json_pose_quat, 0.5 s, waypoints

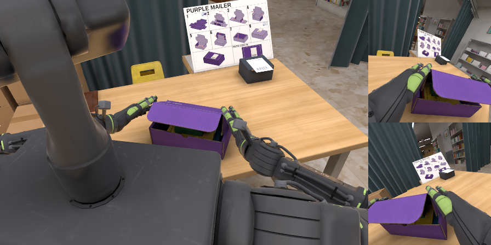R 456 -94 908, 29 80 -52, 96 -27 12, 36, tips 60 97 82, 27 144 97, 5 152 104, -18 145 97, -39 121 88. L 474 100 909, 16 -84 -51, -99 -12 -12, 34, tips 56 -99 81, 26 -144 96, 4 -153 102, -18 -141 102, -40 -123 85. Base. Camera -144 -157 1461, 74 20 -64, 21 -98 -6
{"right": {"position": [0.456, -0.094, 0.908], "rotation": [0.252, -0.677, -0.551, -0.418], "gripper": 0.036, "thumb": [0.060, 0.097, 0.082], "index": [0.027, 0.144, 0.097], "middle": [0.005, 0.152, 0.104], "ring": [-0.018, 0.145, 0.097], "little": [-0.039, 0.121, 0.088]}, "left": {"position": [0.474, 0.100, 0.909], "rotation": [0.287, 0.632, -0.597, 0.402], "gripper": 0.034, "thumb": [0.056, -0.099, 0.081], "index": [0.026, -0.144, 0.096], "middle": [0.004, -0.153, 0.102], "ring": [-0.018, -0.141, 0.102], "little": [-0.040, -0.123, 0.085]}, "base": [0.000, 0.000, 0.000]}

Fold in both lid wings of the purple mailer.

{"right": {"position": [0.452, -0.108, 0.908], "rotation": [0.249, -0.676, -0.559, -0.410], "gripper": 0.031, "thumb": [0.055, 0.103, 0.075], "index": [0.027, 0.143, 0.097], "middle": [0.004, 0.153, 0.102], "ring": [-0.017, 0.144, 0.097], "little": [-0.040, 0.123, 0.085]}, "left": {"position": [0.474, 0.115, 0.910], "rotation": [0.282, 0.629, -0.607, 0.395], "gripper": 0.032, "thumb": [0.058, -0.102, 0.076], "index": [0.027, -0.144, 0.095], "middle": [0.005, -0.153, 0.102], "ring": [-0.018, -0.145, 0.098]}}
